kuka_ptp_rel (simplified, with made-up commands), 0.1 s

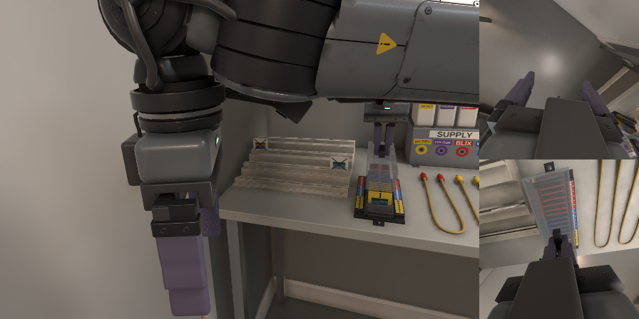R joints 45 75 -108 129 -40 -43 -124, 163 -314 134, 0 0 -100, -93 36 0, 13. L joints 20 -5 1 85 -17 -106 17, 539 199 221, 0 0 -100, 0 -100 0, 94. Torso joints 785. Base. Camera 487 438 397, 4 -94 -34, -100 -2 -6

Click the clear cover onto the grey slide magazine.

R: PTP_REL {A1 -0.66, A2 -0.90, A3 -0.17, A4 -1.29, A5 1.24, A6 0.06, A7 -0.76}
R: GRIP(0.3)
